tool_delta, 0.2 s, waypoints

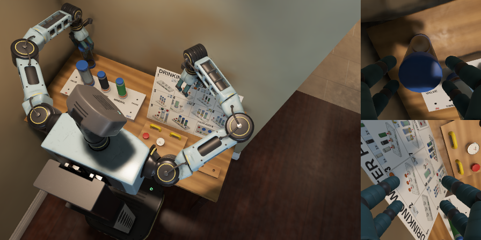R 114 1011 620, 0 100 1, -70 0 -71, 51, tips 19 -34 131, 19 33 131, -19 34 131, -19 -33 131. L -412 1158 934, 0 100 0, 78 0 -62, 60, tips 19 38 131, 19 -38 131, -19 -38 131, -19 38 131. Base. Camera 1322, 7 91 42, 100 -8 0

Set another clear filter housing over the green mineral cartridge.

R500500500500500500501t500500500i500501500m500499500r500500500 L499500508500500500501t500501500i500499500m500500500r500501500 B500500500
